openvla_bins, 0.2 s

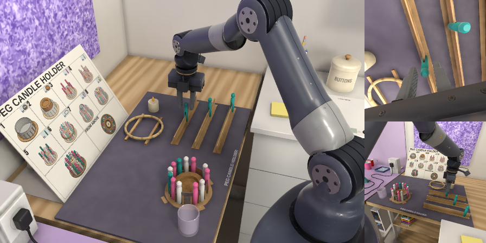R 13 -56 1213, 0 80 60, 96 18 -24, 30. Base. Camera 1567, -1 -80 -60

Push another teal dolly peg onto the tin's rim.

128 131 130 128 128 128 69 128 128 128
